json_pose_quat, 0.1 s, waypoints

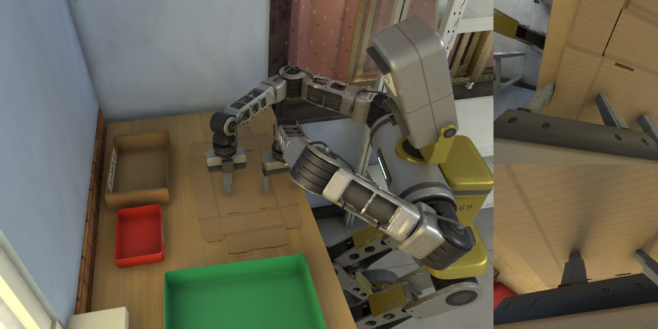R 498 -134 17, -1 26 -97, -98 -17 -3, 0. L 340 -143 14, 3 3 -100, 97 25 4, 81. Base. Camera 453 740 940, -1 -73 -69, -100 2 -1
{"right": {"position": [0.498, -0.134, 0.017], "rotation": [0.096, -0.760, 0.637, 0.087], "gripper": 0.000}, "left": {"position": [0.340, -0.143, 0.014], "rotation": [0.004, 0.612, 0.791, 0.022], "gripper": 0.081}, "base": [0.000, 0.000, 0.000]}

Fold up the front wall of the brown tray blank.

{"right": {"position": [0.493, -0.134, -0.001], "rotation": [0.085, -0.757, 0.641, 0.099]}, "left": {"position": [0.353, -0.138, 0.014], "rotation": [0.066, 0.610, 0.789, -0.010], "gripper": 0.079}}
